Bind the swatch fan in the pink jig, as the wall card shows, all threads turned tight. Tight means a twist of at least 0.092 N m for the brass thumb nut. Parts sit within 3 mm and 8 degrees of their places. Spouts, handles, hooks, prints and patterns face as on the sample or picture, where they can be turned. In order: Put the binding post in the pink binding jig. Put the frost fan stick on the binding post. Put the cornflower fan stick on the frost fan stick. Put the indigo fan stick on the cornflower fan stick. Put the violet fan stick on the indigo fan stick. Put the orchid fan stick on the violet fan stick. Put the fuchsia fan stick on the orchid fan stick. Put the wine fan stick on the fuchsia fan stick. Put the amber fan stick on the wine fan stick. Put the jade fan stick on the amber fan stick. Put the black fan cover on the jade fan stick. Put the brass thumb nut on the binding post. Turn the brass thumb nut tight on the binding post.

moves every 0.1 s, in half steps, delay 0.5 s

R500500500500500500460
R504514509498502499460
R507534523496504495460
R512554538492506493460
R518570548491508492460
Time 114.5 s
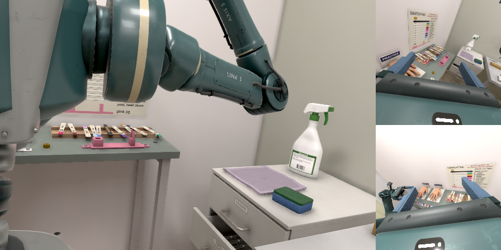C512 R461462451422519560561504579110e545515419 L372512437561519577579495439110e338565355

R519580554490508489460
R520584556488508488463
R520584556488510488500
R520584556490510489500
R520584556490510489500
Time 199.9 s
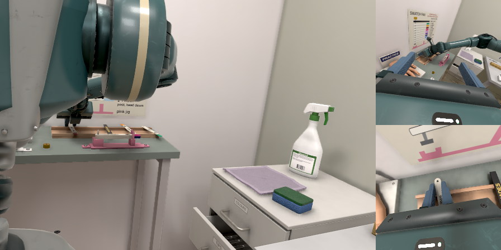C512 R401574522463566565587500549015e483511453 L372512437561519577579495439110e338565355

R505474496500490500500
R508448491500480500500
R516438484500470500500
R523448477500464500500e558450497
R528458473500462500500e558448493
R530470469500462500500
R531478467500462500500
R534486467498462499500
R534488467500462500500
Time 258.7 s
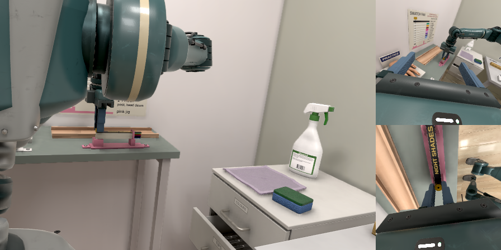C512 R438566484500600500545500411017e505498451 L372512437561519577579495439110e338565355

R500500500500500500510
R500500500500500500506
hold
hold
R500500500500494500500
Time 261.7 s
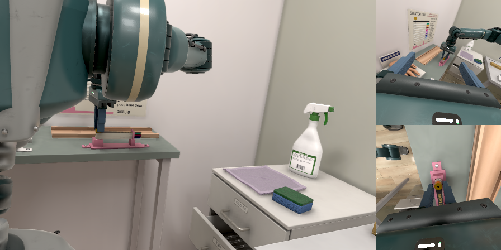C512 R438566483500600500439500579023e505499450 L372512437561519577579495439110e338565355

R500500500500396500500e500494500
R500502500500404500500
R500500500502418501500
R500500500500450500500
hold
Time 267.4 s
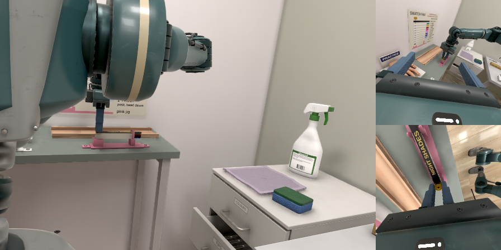C512 R438566483500600500530500405017e505499451 L372512437561519577579495439110e338565355

R501486498
R503460495
R508436484
R513420466
R520418451
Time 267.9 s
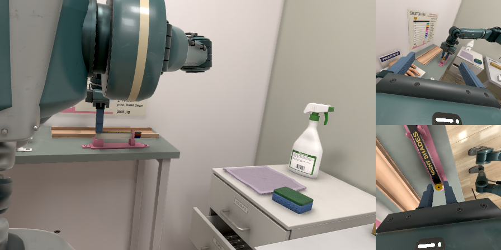C512 R438566483500600500529500404026e505499451 L372512437561519577579495439110e338565355

R524430444
R523448446
R519466457
R511482474500498500500
R504494489
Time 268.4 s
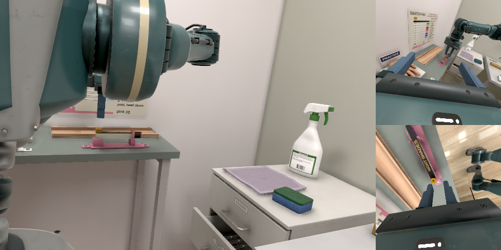C512 R441551478500600501529500404026e508494449 L372512437561519577579495439110e338565355

hold
R500500500
hold
hold
hold
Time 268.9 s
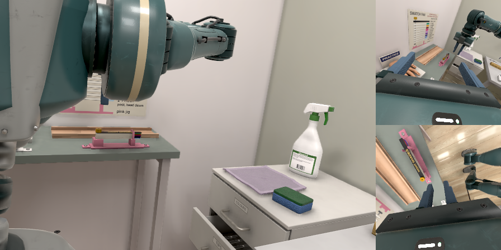C512 R445541468500600501529501404026e517489445 L372512437561519577579495439110e338565355

hold
hold
hold
hold
hold
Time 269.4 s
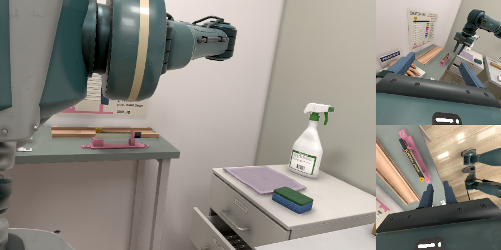C512 R445541467500600501529501404026e517489445 L372512437561519577579495439110e338565355

hold
hold
hold
hold
hold
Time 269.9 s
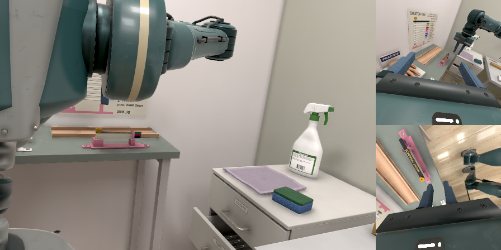C512 R445541468500600501529501404026e517489445 L372512437561519577579495439110e338565355

done
